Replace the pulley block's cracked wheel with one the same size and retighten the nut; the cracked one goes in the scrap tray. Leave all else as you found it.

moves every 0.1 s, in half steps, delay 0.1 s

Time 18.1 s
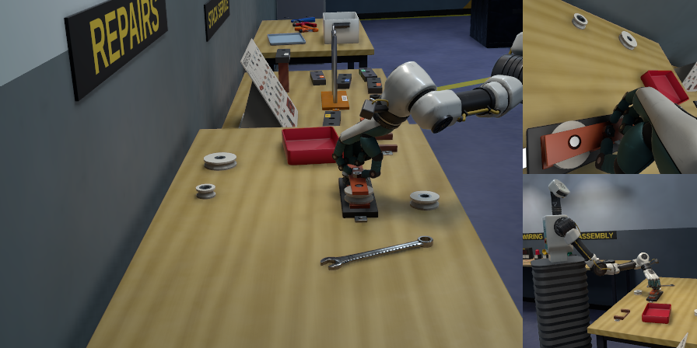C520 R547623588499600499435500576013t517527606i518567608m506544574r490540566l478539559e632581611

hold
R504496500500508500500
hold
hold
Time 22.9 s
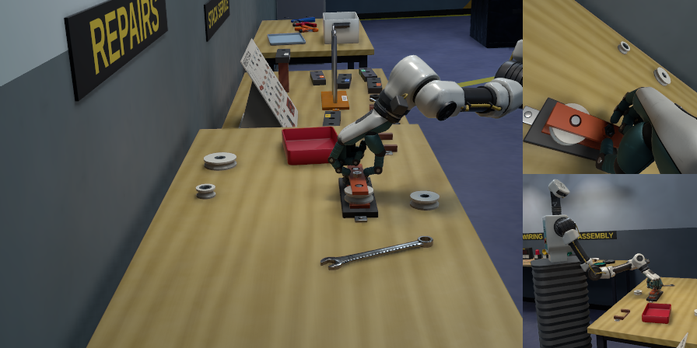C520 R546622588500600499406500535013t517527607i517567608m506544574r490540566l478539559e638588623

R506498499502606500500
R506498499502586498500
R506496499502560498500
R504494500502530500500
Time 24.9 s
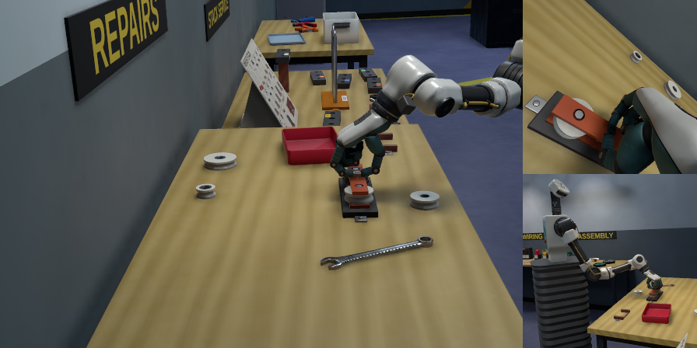C520 R546623588501600500400501499004t518532606i519559608m506544569r490540562l479539556e638589626

R500496498500388500500t500508496m500500497r500501497l500500498
R502496496500390500500
R502496496498390500500m500500497r500501497l500501498
R502496496498392498500
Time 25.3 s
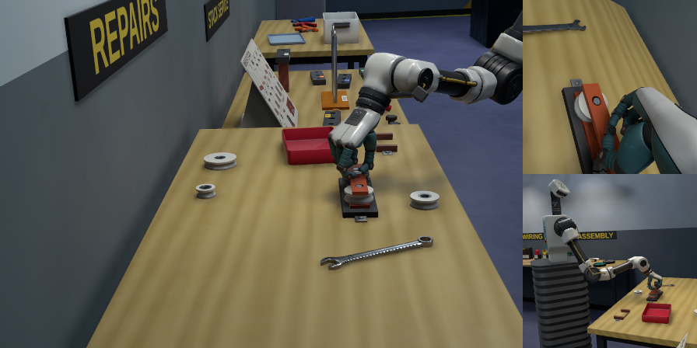C520 R546623587500600501430500429004t517533606i519559608m506544566r490540559l479540553e632587642

R502496496500392498500
R502496496500392500500m500501498r500501499l500501499
R502496496498394500500
R504496496498406500500
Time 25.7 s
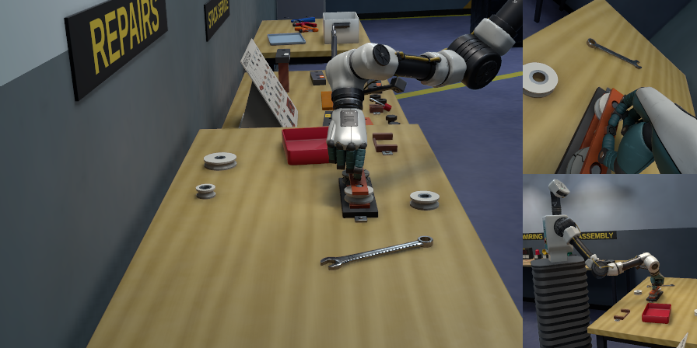C520 R545623587500600501508501400004t517533606i519559608m506545563r490541557l478541552e614575641

R504496496500422500500r500501499l500501499
R504496498500450500500
hold
hold
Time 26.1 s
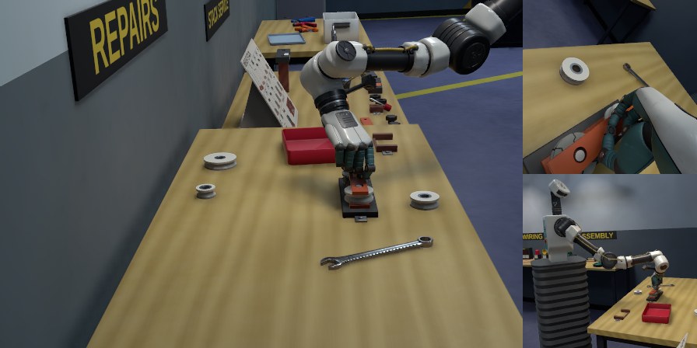C520 R546623586500600500544500410004t518533606i519559608m506545563r490542556l478542551e607567632

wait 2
Rt501506497i501492496r499501500
R504496500500502500500t500503498i500496498r500501500
R504494500500510500500t500499500i500501500r500499500
R502492500502524500500t500497500i500503500r500499500
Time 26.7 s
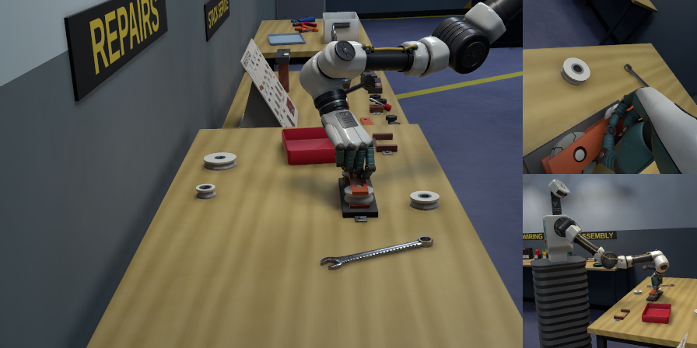C520 R546623586500600500544500410004t518533606i518559608m506545563r490543556l478542551e607566631

R502492500502554500500t500495500i500504500
R504494502500582500500t500494501i499507500m500499504r500499502l500499501
R506496505500598500500t500496500i499505500m500499506r500499506l501497503
R504496502500602502500t500499500r500499505l501498506
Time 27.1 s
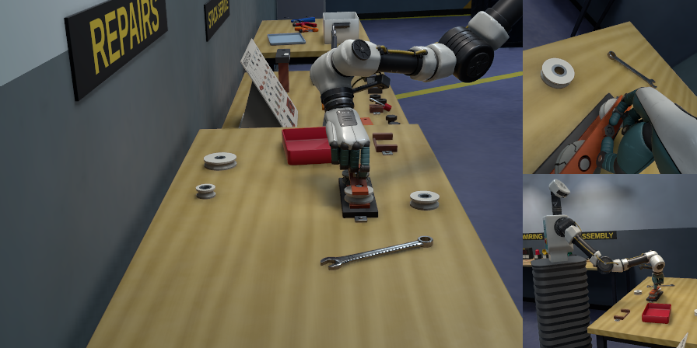C520 R545622587500600501510501401011t517528606i518564608m506544563r490541556l478542551e613574640

R502496500500604502500m500500506l501499503
R502498500500606500500m500500506r500500502l500500502
R504498500500610500500r500500502l500500502
R504498500500612502500
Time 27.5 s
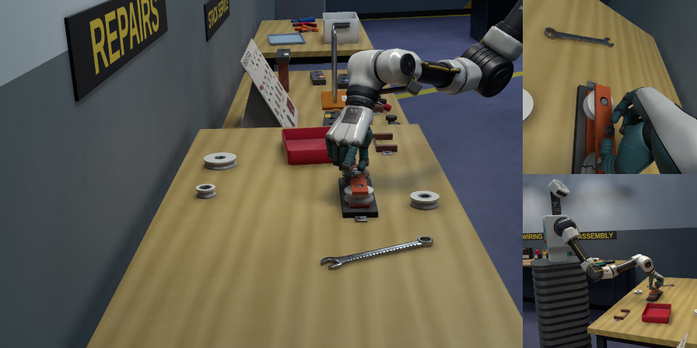C520 R546622587501600500442501419013t517527606i517567608m506544571r490540561l478540555e627584646

R504498500502614502500r500500502
R504498500502614500500r500500502l500500502
R504498498502616500500r500500502
R504498498502616500500r500500502
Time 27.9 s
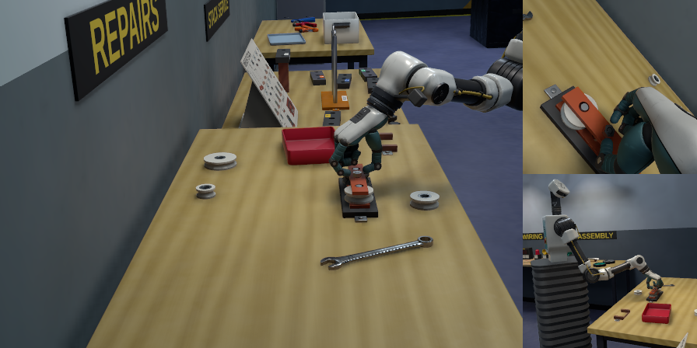C520 R546622588500600499401500485013t517527606i517567608m506544574r490540564l478540558e638589632

R504498498502616500500l501500501
R506498499502614498500
R506498499504606498500
R504498498504586498500
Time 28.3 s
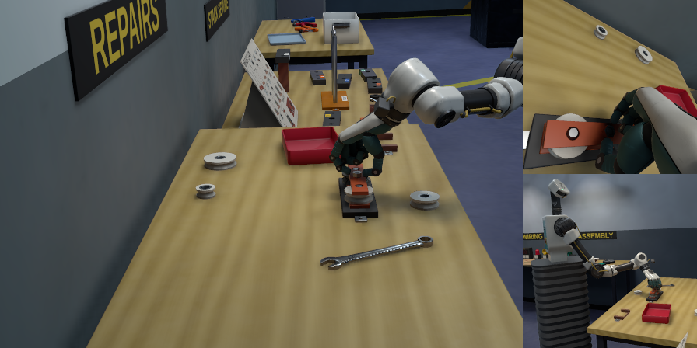C520 R546623588500600499421501561013t517527606i517567608m506544574r490540566l479539559e635584615

R504498498502560498500
R506496501500530500500
R506494501500510500500
R504496500
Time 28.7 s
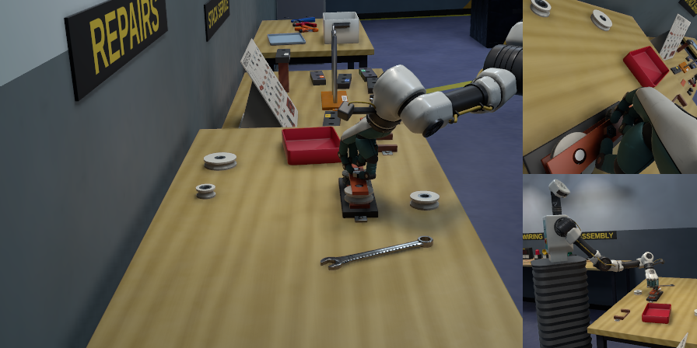C520 R547623587500600500455500589013t517527606i517567608m506544574r490540566l479539559e628575606

hold
hold
R502498500500498500500t500505500i500495500
R502498500
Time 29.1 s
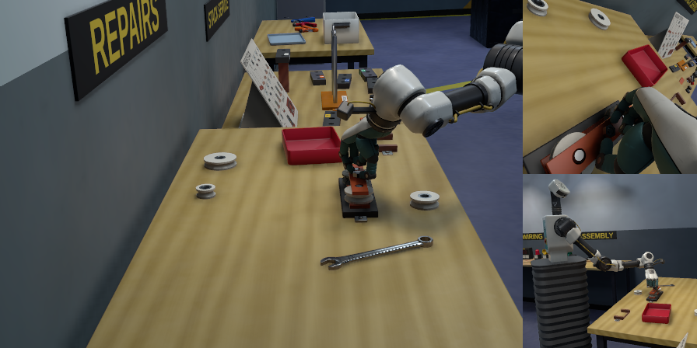C520 R547623587500600500456500590013t517527606i517567608m506544574r490540566l479539559e628575606

R502498500500496500500i500495500
R504498500500494500500i501495500
R504496500500486500500t500497500i501495500
R502496500500472500500i501495500
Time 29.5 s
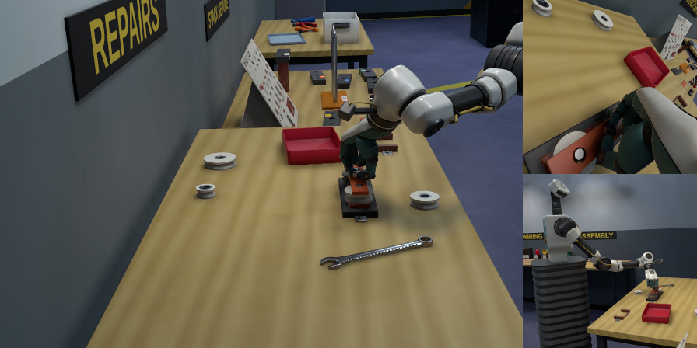C520 R547623587500600500452500588006t517531607i518561608m506544574r490540566l479539559e628576606

R500498500500438500500t500501499i500498498
R500498500500408500500t501506497i501495496m500500498r500500498l500500498
R502498500500390500500t501510496i501492495m500500497r500500497
R500496500500388500500m500500497l501500497
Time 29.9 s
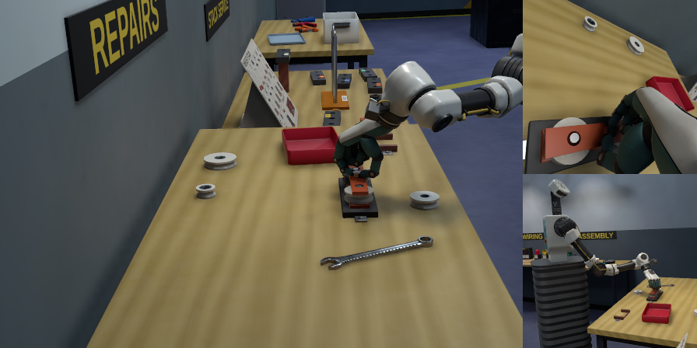C520 R546623588501600500417501556005t518531606i518559607m507544573r490540565l479540558e634583614

R500496500500386502500t500508497i502491496m500500497r500500497
R500494498498388502500i502491496m500500497r500500497l501500498
R500496498498388500500m500500497l500500498
R500496498500388500500m500500497r500500497l500500498
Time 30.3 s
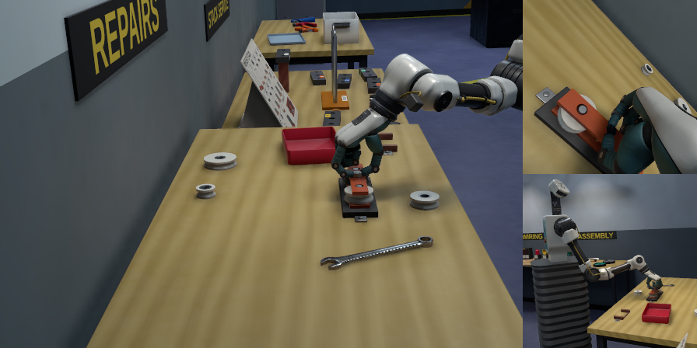C520 R546623588500600500402500479003t518533606i519559608m507544569r490540562l479540556e638589631

R500496496500390500500
R502496496498390498500i501490495m500500497r500501497l500501498
R502496496498392498500
R502496498498392500500m500500497r500501498l500501498
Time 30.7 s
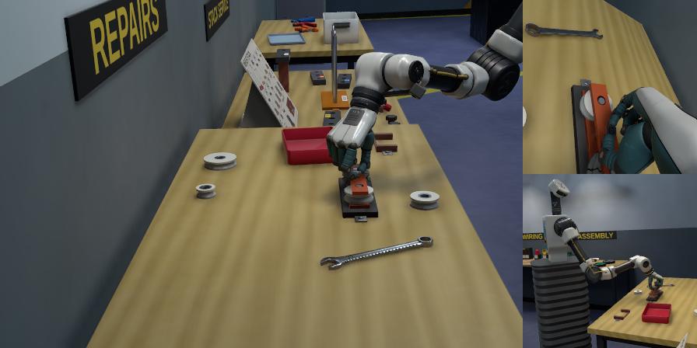C520 R546623587500600501445501417003t517533606i519559608m507544566r490541559l479540553e628585645

R502496498500392500500
R502496498500394498500m500501498r499501498l500501498
R504496496498406498500
R504496498498424500500
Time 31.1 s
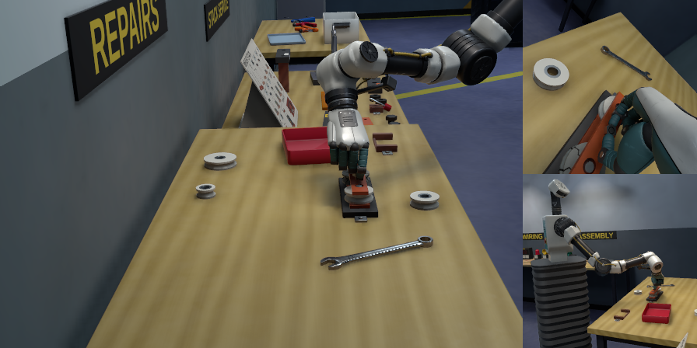C520 R545623587500600501517501401003t518533606i518559608m507544563r490542557l478541551e614575640

R504496498500450500500
hold
hold
R504496500
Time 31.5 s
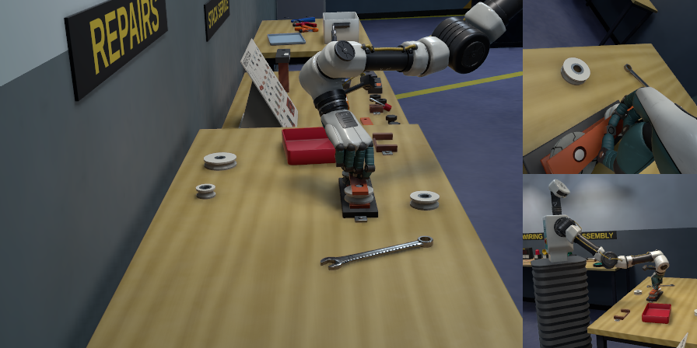C520 R546623586500600500544500410004t518533606i518559608m507545563r490542556l478542551e607566631

hold
Rt500505497i501494497r500501500
Rt500501499i500498499r500501500
R504496500500504500500t500498500i500501500r500499500
R504494500500512500500t500496502i500503500r500499500
R504492500500530500500t499494500i499507500m500500501r500499501l500500501
R502494502500560500500t499494500i499507500m500499505r500499504l500499503
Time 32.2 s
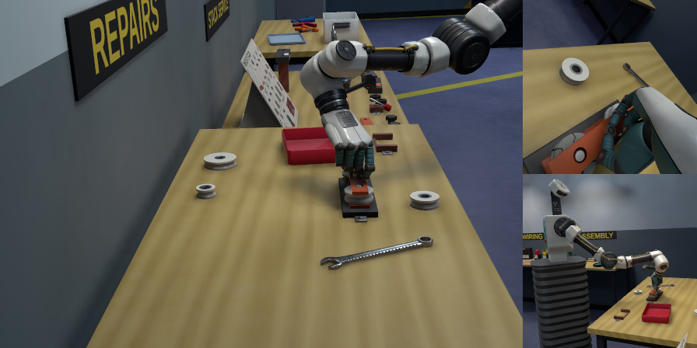C520 R546623586500600500541500409007t518531607i518561608m507545563r490541556l478542551e607567632

R502496504500584500500t499497499i499504500m500498507l501497504
R504496502500598500500t500500499m500498508r500499506l501498505
R504496502500602502500t500501500m500500506l500499503
R504496500500604502500m500501504r500499503l500500502
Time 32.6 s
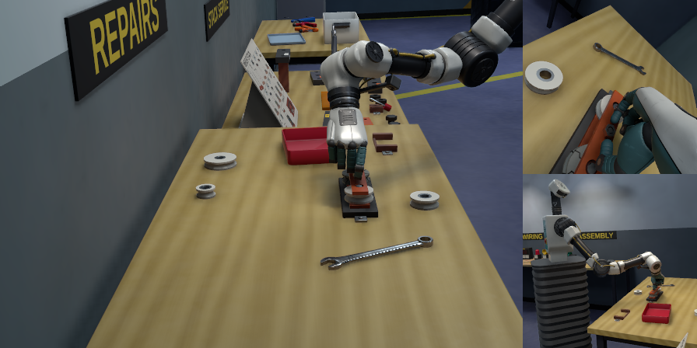C520 R545622587501600501489501401014t517526606i517567608m507543569r490540560l479539555e617578644

R504496500500606500500m500501503r500500502l500500502
R504498498500610500500r500500502
R502498500502612500500r500500502
R504498500502614500500r500500502l501500502
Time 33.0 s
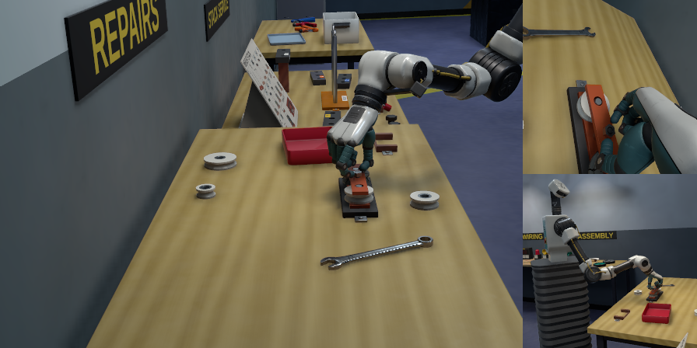C520 R546622588501600500425500434013t517527606i517567608m507544574r490540564l478539558e631587644

R504498500502616502500
R504498498502616500500
R504498498504614500500
R504498498504616500500
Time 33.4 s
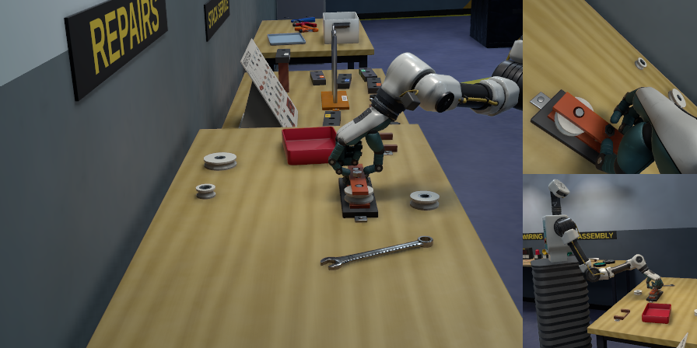C520 R546622588500600499400501509013t517527606i517567608m507544574r490540566l479539559e639589627

R506500499502616498500
R506498499502602498500
R506496499502582498500
R504496498502554500500
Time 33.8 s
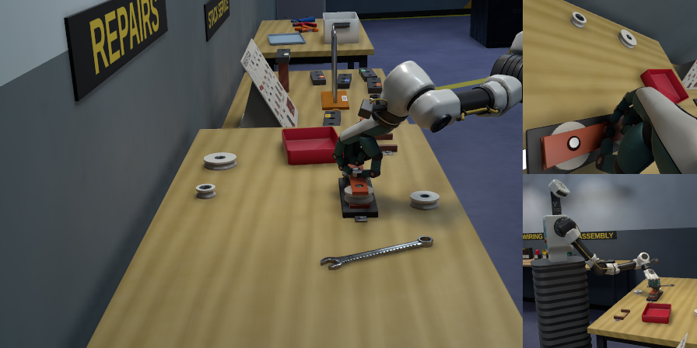C520 R547623588500600499435501576013t517527606i517567608m507544574r490540566l479539559e632580611

R504496498502524500500
hold
R504496500
hold
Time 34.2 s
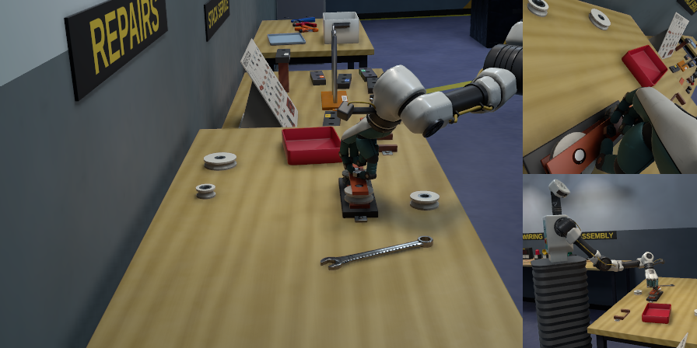C520 R547623588500600500455500590013t517527606i517567608m507544574r490540566l479539559e628575606

Rt501505500i501495500
hold
R502498500500498500500i501495500
R502498500500496500500i500495500
R502496500500494500500t499497500i500495500
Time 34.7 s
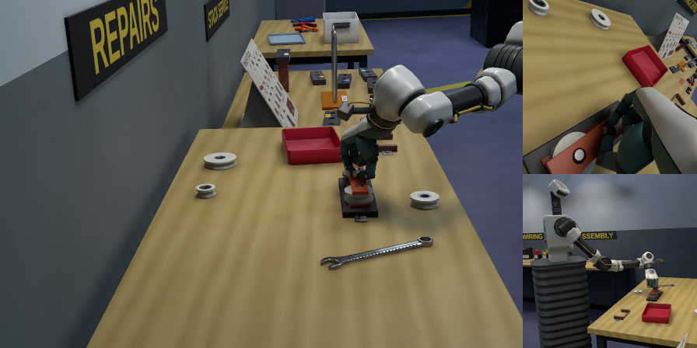C520 R547623587500600500455500589007t518531607i518562608m507544574r490540566l479539559e628575606

R502496500500484500500t500497500i500499500
R502496500500468500500t500502498i501497497m500500499r500501499l500500499
R502498500500436500500t500507497i501494496m500500497r500500497l500500497
R502496500500406500500t501509496i502492495
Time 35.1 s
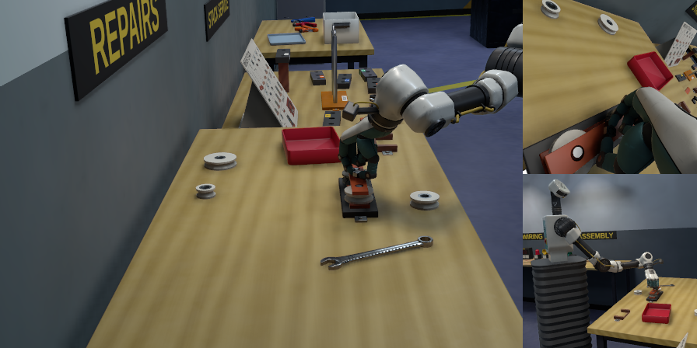C520 R547623588501600500445500583007t518529606i518560608m507544574r490540566l479539559e630578608

R500496500498390500500t500504499i501495498m500500497r500500497
R500494500498386500500m500500497r500500497l501501498
R500494500500388502500t501504498i501494497m500500497r500500497l501501498
R500496500500388502500t501505497i501493496m500500497r500500497l501501498
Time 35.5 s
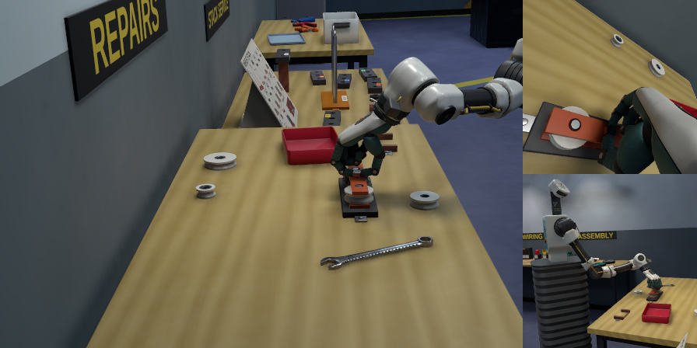C520 R546623588501600500403501526004t518532606i519559607m507544570r490540562l479539556e638587622

R500496498500388500500t500506496i501492495m500500497r500500497l500500498
R500496498498388500500t500505497m500500497l500500498
R500496498498390500500t500508497i502489496m500500497r500501497l500500498
R500496498498390500500m500500497l500501498
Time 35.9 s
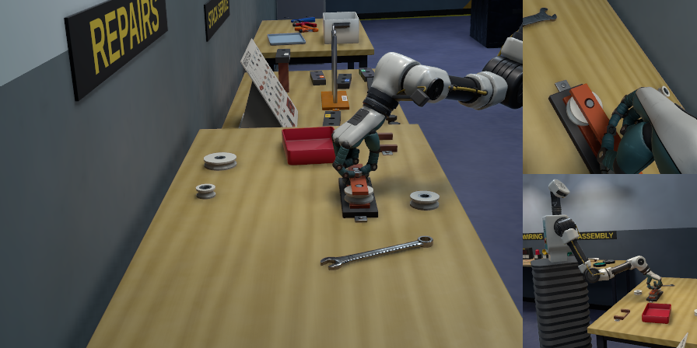C520 R546623588500600501413501450003t518533606i518559607m507544567r490540559l479540553e634588639

R502496496500392498500
R502496498500392498500
R502496498498392498500m500501499r499501499l500501499
R502496498498394498500
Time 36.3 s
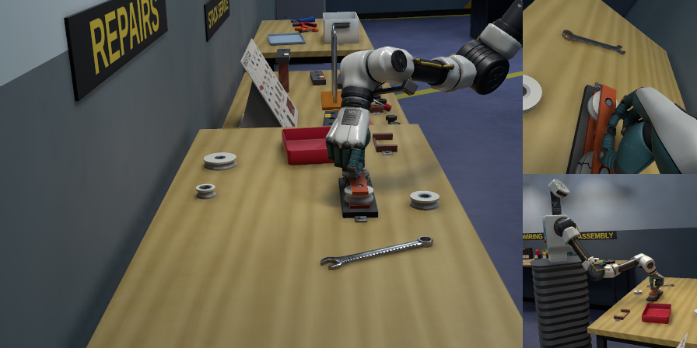C520 R546623587500600501473501404003t518533606i518559608m507544564r490541557l479541552e621580646

R504496498500408498500
R504496498500424498500r500502499
R506496499500454498500
R506496501500480500500
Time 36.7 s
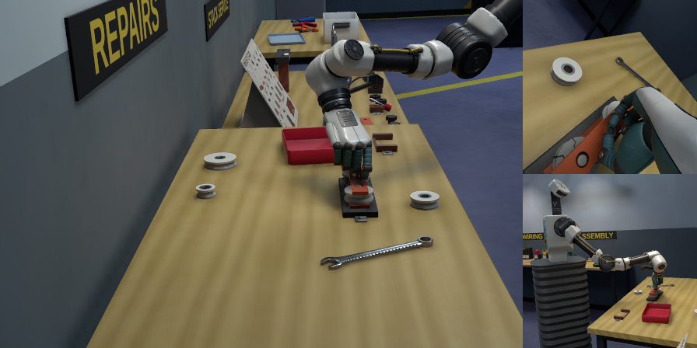C520 R546623586500600500536500407004t518533606i518559608m507545563r490542556l478542551e608569633

hold
hold
hold
hold
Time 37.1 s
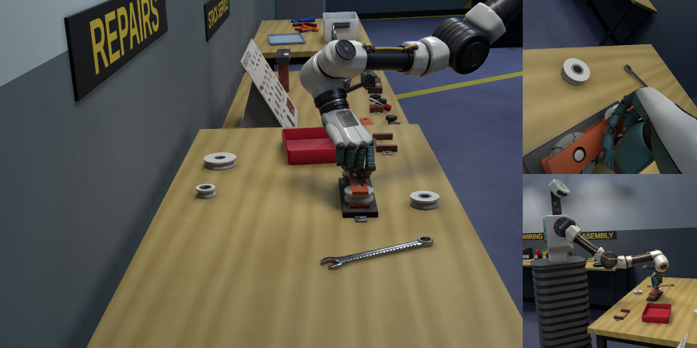C520 R546623586500600500545500410004t518533607i518559608m507545563r490543556l478542551e607567631

R504498502
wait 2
Rt500505498i501494497
R504498502500502500500t500501500i500499500
R504496502500512500500t500498500i500502500
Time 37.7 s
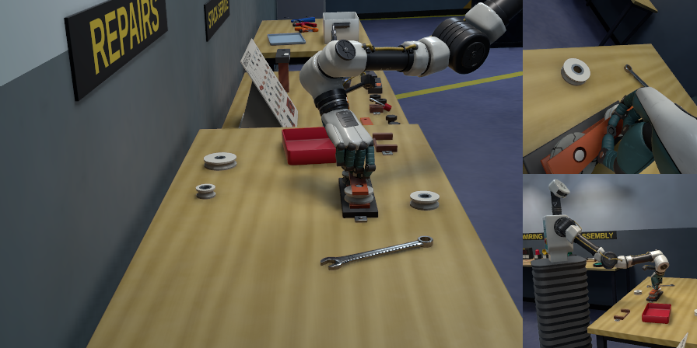C520 R546623586500600500544500410004t517533607i518559608m507545563r490543556l478542551e607566631

R504496502500524500500t501496501i500503500
R502496502502554500500t500493501i499507499m500500502r500499501l500499501
R502496502502582500500i499507499m500499506r500499502
R504496500500598500500t499498499r500498506l501498505
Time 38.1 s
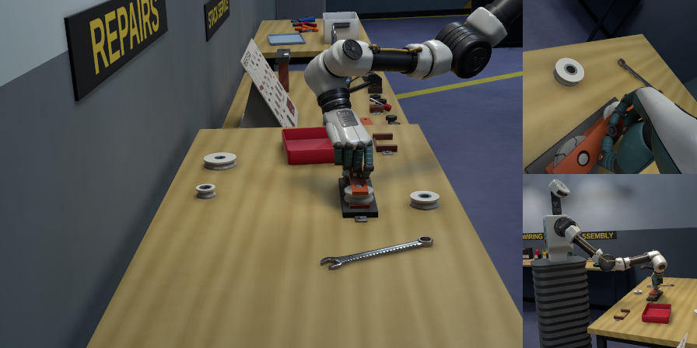C520 R546623587500600501527501404010t518529607i518563609m507545563r490543556l478542551e610571637

R504494500498600502500t500501499i500501500m500500506r500499504l501499504
R502496500498604502500i500499500m500500506r500498504l501499506
R502496500500606502500r500499505
R504498500500610500500l500499504
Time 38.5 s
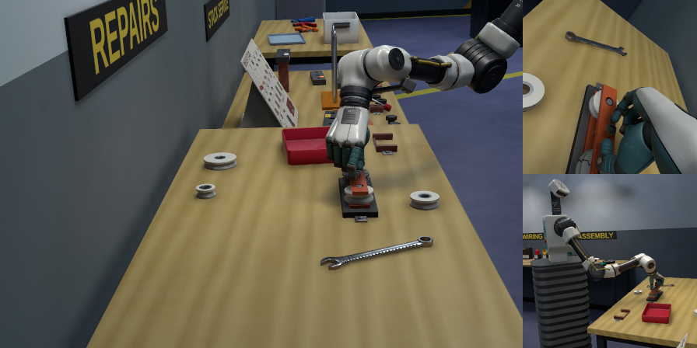C520 R546623588500600500458501409014t517527607i517567608m507544571r490541561l479540556e624582647

R504498500500612500500l500500502
R504498500502614500500r500500502l500500501
R504498498502614500500
R504496498502614500500
